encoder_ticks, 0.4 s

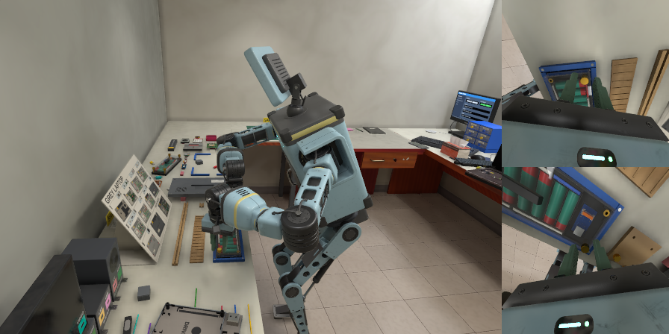R joints 99 -1 -90 98 73 -92 55, 359 96 847, 0 1 -100, 69 -72 -1, 29. L joints 87 66 -72 119 76 -88 -57, 422 324 847, 0 0 -100, 95 -32 0, 29. Torso joints 412. Base. Camera 418 1198 1530, -10 -92 -39, -99 10 4
3173,2033,1028,3167,2877,998,2677,29,3035,2799,1231,3401,2908,1047,1395,29,412,0,0,2048

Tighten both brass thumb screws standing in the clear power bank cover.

3213,2032,991,3169,2910,1038,2100,29,3013,2794,1256,3401,2902,1038,1984,29,412,0,0,2048
